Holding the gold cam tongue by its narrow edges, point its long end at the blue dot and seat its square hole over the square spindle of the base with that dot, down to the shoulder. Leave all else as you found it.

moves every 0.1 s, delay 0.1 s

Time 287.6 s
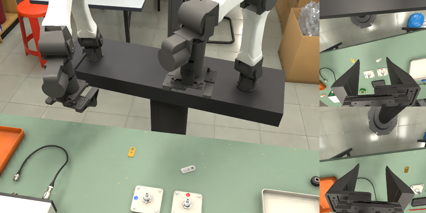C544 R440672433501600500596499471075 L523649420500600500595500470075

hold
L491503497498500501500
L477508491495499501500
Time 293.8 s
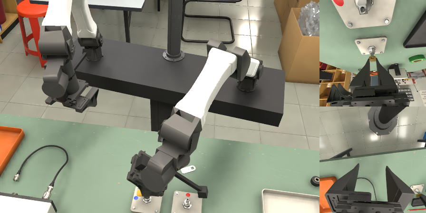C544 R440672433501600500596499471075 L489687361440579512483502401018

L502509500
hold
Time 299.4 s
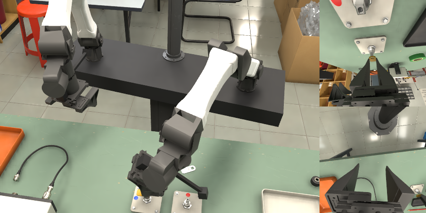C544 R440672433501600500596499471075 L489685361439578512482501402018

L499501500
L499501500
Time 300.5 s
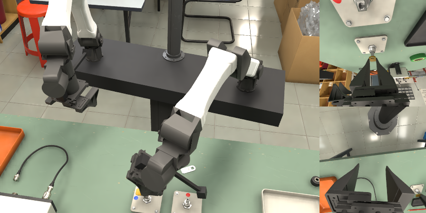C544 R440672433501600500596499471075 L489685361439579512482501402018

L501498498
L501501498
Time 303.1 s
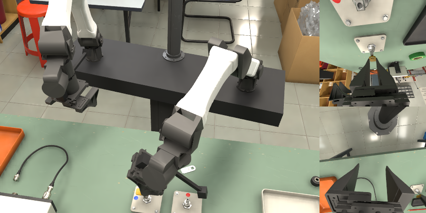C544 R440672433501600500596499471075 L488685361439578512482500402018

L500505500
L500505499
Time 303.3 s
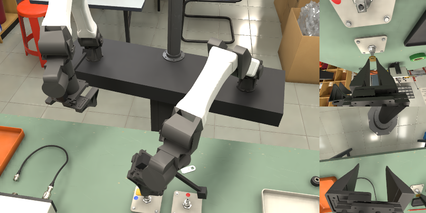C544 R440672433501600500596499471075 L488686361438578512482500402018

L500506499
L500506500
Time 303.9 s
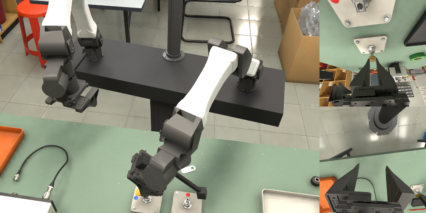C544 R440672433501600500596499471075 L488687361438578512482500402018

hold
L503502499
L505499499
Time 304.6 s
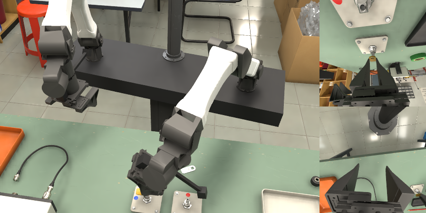C544 R440672433501600500596499471075 L489686361438578512482501402018

L502504499
L500506499
L500506499
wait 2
L501503497
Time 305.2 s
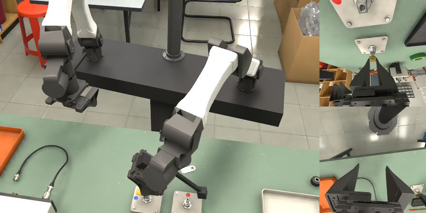C544 R440672433501600500596499471075 L489687362438578512482501402018

L501501495
L501500494
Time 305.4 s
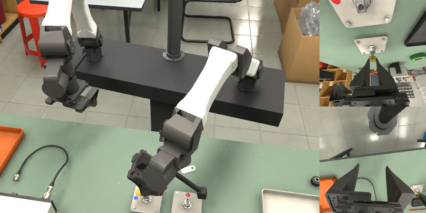C544 R440672433501600500596499471075 L489687361438578512482501402018

L501501495
hold
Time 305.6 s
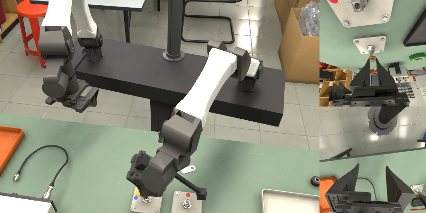C544 R440672433501600500596499471075 L489686360438578512482501402018

L502503498
L502504499
L502506501
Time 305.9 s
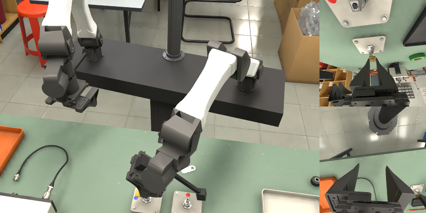C544 R440672433501600500596499471075 L488686360439578512482501402018

hold
hold
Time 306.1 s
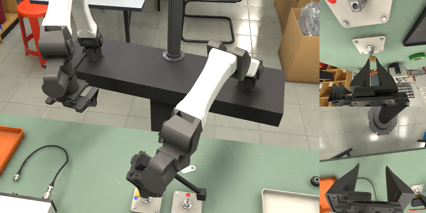C544 R440672433501600500596499471075 L488686360438578511482500402018

L502499500
L501494500
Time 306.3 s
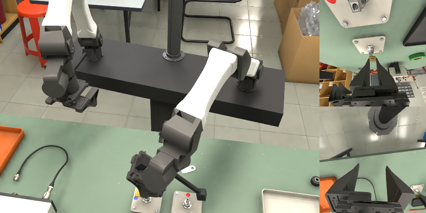C544 R440672433501600500596499471075 L488686360438578512482500402018

L502493500
L502496501
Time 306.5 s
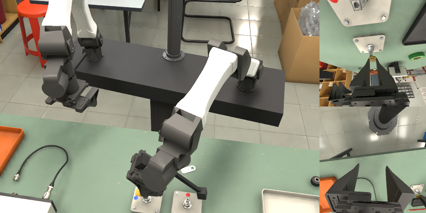C544 R440672433501600500596499471075 L488685360439578512482500402018

L501500501
L501502500
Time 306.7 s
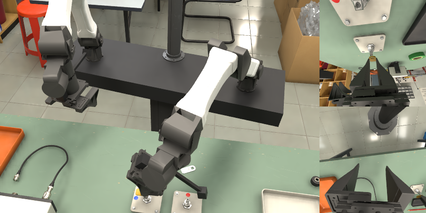C544 R440672433501600500596499471075 L489685361439578512482501402018

L500501500499499500500
hold
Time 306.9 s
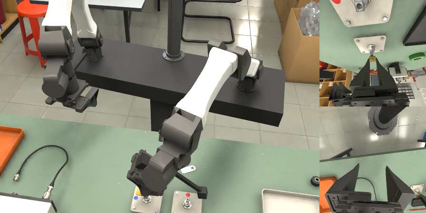C544 R440672433501600500596499471075 L489686361439578512482501402018

L500499499
hold
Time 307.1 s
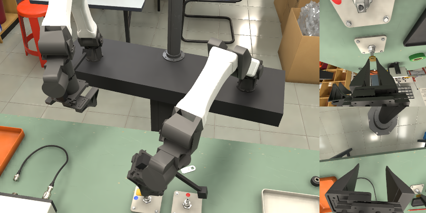C544 R440672433501600500596499471075 L489686361439578512482501402018

L500499499
L500501500
L499504500500500499500
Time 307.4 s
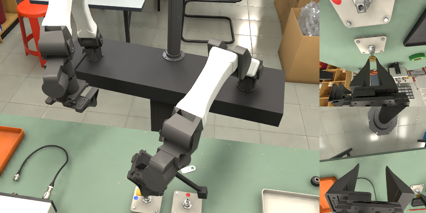C544 R440672433501600500596499471075 L489686361439578512482501402018

L499505500
L500506500
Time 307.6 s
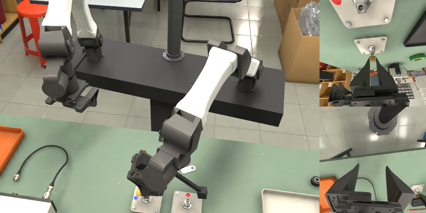C544 R440672433501600500596499471075 L488686361439579512482501402018

L501507501
L501508501
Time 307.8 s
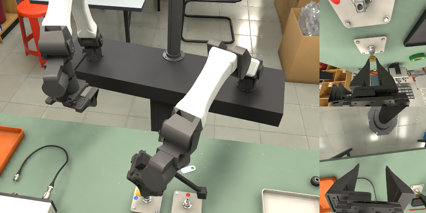C544 R440672433501600500596499471075 L488686361439578511482500402018

hold
L501508501
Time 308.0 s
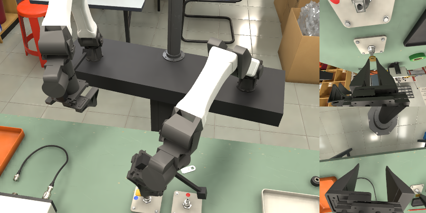C544 R440672433501600500596499471075 L488687361438578511482500402018

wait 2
L502499500500502499500
L502492500500504499500
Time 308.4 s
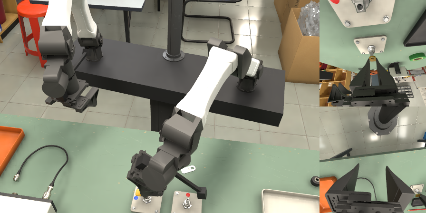C544 R440672433501600500596499471075 L488687361438578511482500402018

L502490499500504499500
L500492499
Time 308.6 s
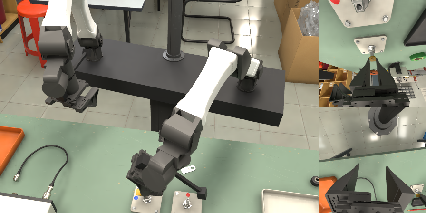C544 R440672433501600500596499471075 L489685361440579513480501402018

L499499500
L500503500
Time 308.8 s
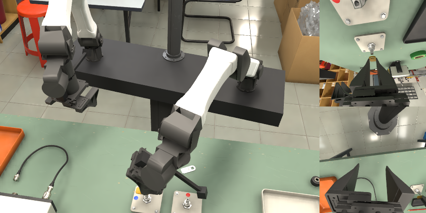C544 R440672433501600500596499471075 L489684361440579514478501402018

L500505500
hold
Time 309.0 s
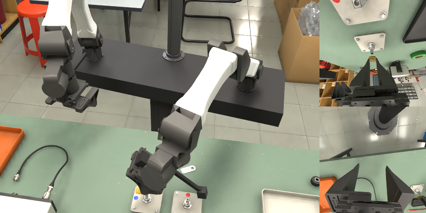C544 R440672433501600500596499471075 L489684361440579514479501402018

hold
hold
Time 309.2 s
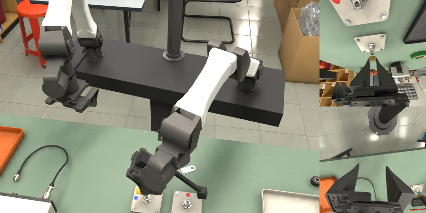C544 R440672433501600500596499471075 L489684361440579514479501402018

L500504500
L501507500
L500507500
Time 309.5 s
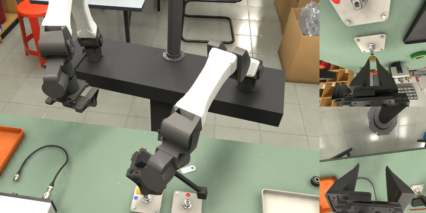C544 R440672433501600500596499471075 L489685361440579514479501402018

L499506500
L500505499
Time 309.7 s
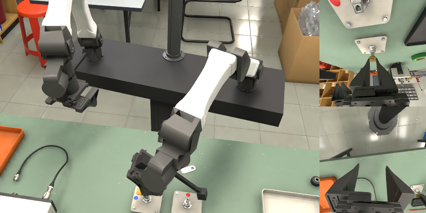C544 R440672433501600500596499471075 L489686361440579514478501402018

L500506499
L500507500
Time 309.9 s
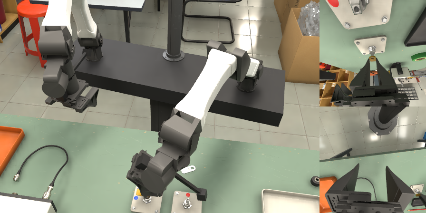C544 R440672433501600500596499471075 L489687361440579514479501402018

L500506500
hold
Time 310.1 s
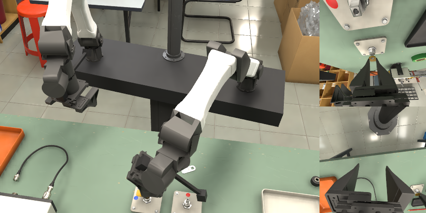C544 R440672433501600500596499471075 L489688361440579514478501402018

hold
L500503500
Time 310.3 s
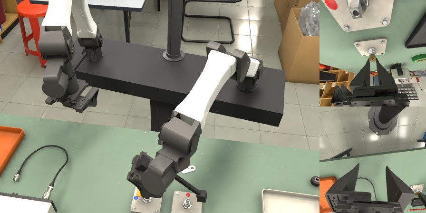C544 R440672433501600500596499471075 L489688361440579514478501402018

hold
hold
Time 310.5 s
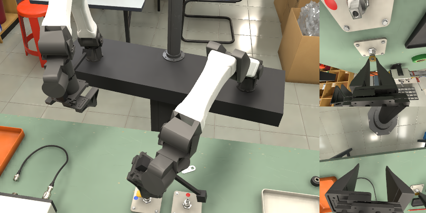C544 R440672433501600500596499471075 L489688361440579514479501402018

L500504500
L500507500
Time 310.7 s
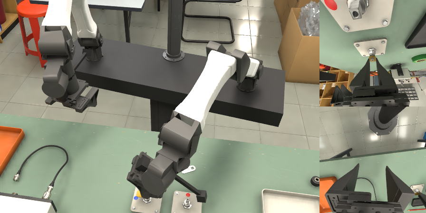C544 R440672433501600500596499471075 L489689361440579514479501402018

L500509500
L501510500
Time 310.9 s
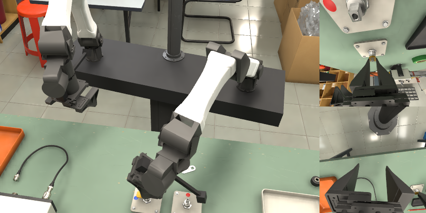C544 R440672433501600500596499471075 L489690361440579514478501402018

hold
L503509500
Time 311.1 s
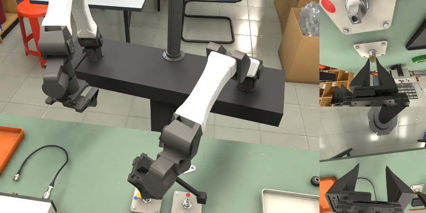C544 R440672433501600500596499471075 L489690361439578514478501402018

hold
hold
